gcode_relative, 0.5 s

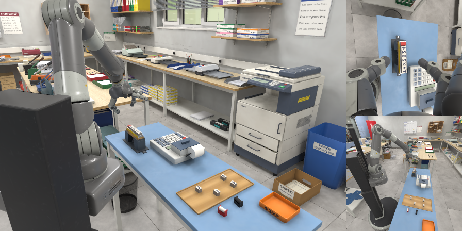R 630 187 250, 46 13 -88, 74 -60 30, 65, tips 0 -45 176, 30 123 158, 0 44 178, -30 125 157. Base. Camera -474 -505 694, 87 32 -36, 35 -94 0

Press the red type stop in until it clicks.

G91 G1 X-12.8 Y-4.6 Z21.8 A1.5 B-5.7 C-0.1 S65.6
